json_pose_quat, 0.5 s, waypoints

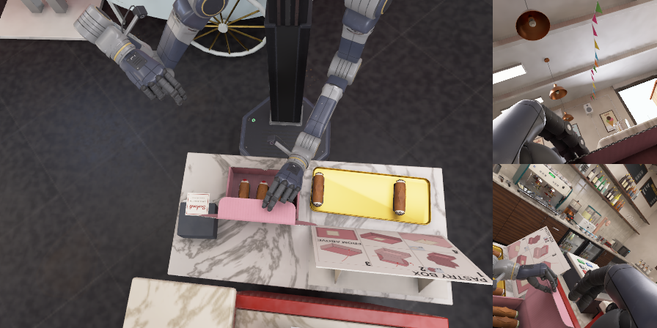R 360 -270 430, 24 35 -91, 52 74 42, 60, tips 15 9 124, 24 84 125, 6 84 125, -10 40 66, -21 40 59. L 586 -14 237, 86 -42 -29, -32 0 -95, 0, tips 15 -38 124, 24 -52 125, 6 -51 125, -10 -43 56, -22 -42 51. Base. Camera 796 39 1195, -32 -12 -94, -10 99 -10
{"right": {"position": [0.360, -0.270, 0.430], "rotation": [0.063, 0.293, 0.931, 0.206], "gripper": 0.060, "thumb": [0.015, 0.009, 0.124], "index": [0.024, 0.084, 0.125], "middle": [0.006, 0.084, 0.125], "ring": [-0.010, 0.040, 0.066], "little": [-0.021, 0.040, 0.059]}, "left": {"position": [0.586, -0.014, 0.237], "rotation": [0.280, -0.471, 0.649, -0.527], "gripper": 0.000, "thumb": [0.015, -0.038, 0.124], "index": [0.024, -0.052, 0.125], "middle": [0.006, -0.051, 0.125], "ring": [-0.010, -0.043, 0.056], "little": [-0.022, -0.042, 0.051]}, "base": [0.000, 0.000, 0.000]}

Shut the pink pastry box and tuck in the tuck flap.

{"right": {"position": [0.361, -0.270, 0.431], "rotation": [0.064, 0.293, 0.931, 0.206], "gripper": 0.061, "ring": [-0.010, 0.040, 0.065]}, "left": {"position": [0.544, -0.013, 0.251], "rotation": [0.231, -0.509, 0.668, -0.491], "thumb": [0.015, -0.046, 0.121], "index": [0.023, -0.050, 0.124], "middle": [0.006, -0.044, 0.121]}}
